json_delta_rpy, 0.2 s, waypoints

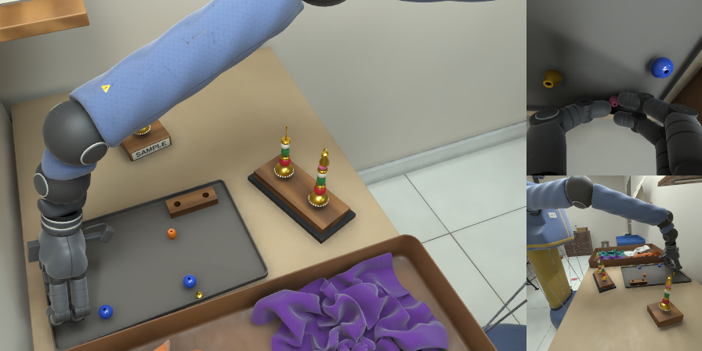R 1096 -124 12, 24 30 -92, -44 88 17, 6, tips 0 -16 158, 15 14 160, -15 10 160. Base. Camera 807 324 820, -9 -66 -75, -99 13 1

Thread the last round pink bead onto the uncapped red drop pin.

{"arm": {"position": {"x": 0.7, "y": 0.3, "z": 9.0}, "grip": 0.01, "thumb": {"thumb_x": 0.0, "thumb_y": 2.5, "thumb_z": -0.7}, "index": {"index_x": 0.0, "index_y": -1.7, "index_z": -0.6}, "middle": {"middle_x": 0.0, "middle_y": -0.4, "middle_z": -0.3}}, "base": {"forward": 0.0, "left": 0.1, "turn_left": 0.0}}
